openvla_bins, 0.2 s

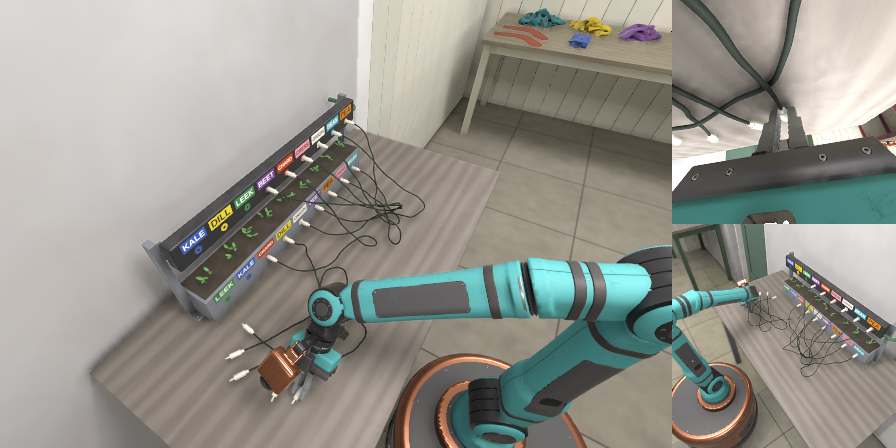R -82 377 773, -33 92 20, 83 39 -40, 12. Camera 833, -2 -69 -72

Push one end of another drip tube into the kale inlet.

126 116 121 129 137 140 0
